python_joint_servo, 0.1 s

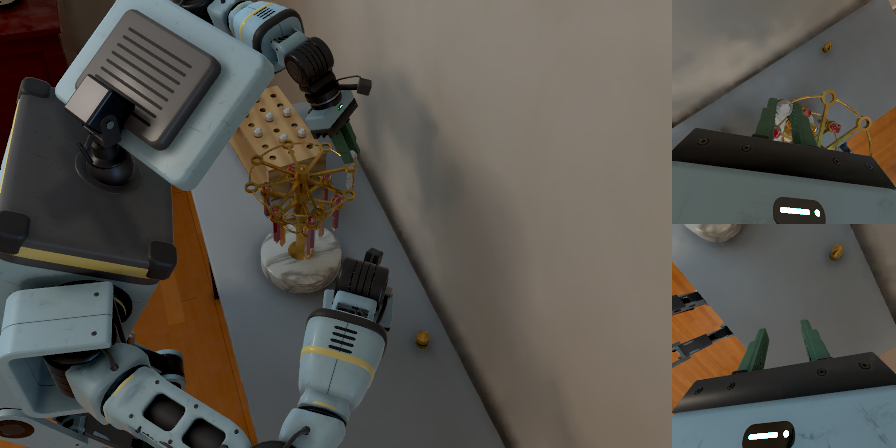R joints 115 49 -80 113 96 -84 -11, 479 -173 221, 6 25 -97, 97 -26 -1, 45. L joints -37 129 78 110 97 -66 23, 540 187 307, 37 -29 -88, -61 -80 0, 21. Torso joints 404. Base. Camera 282 -807 1220, 16 65 -74, 98 -18 5
right.servo_j([2.014, 0.855, -1.393, 1.964, 1.672, -1.470, -0.198])
right.gripper.move(0.045)
left.servo_j([-0.652, 2.254, 1.360, 1.928, 1.697, -1.150, 0.401])
left.gripper.move(0.021)
torso.move(0.404)
base.move(0.000, 0.000, 0.000)

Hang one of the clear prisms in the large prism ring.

right.servo_j([2.017, 0.857, -1.401, 1.964, 1.673, -1.464, -0.199])
left.servo_j([-0.676, 2.247, 1.334, 1.951, 1.660, -1.113, 0.418])
left.gripper.move(0.033)
torso.move(0.405)
